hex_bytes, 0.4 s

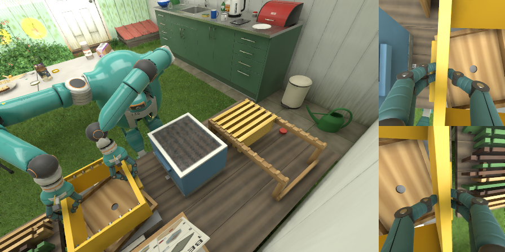R -511 638 224, -12 96 -25, -79 -25 -56, 14, tips 0 -15 144, 12 16 146, -12 16 145. L -312 638 366, 25 94 -24, -81 7 -59, 14, tips 0 16 144, 12 -15 146, -12 -14 146. Base. Camera 1528, -6 70 71, 100 8 0

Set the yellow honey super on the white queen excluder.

8656604C87ED80F7FEFF38008008008008008008008008008D257858F800800800FFF800800800800800800800800800800800800
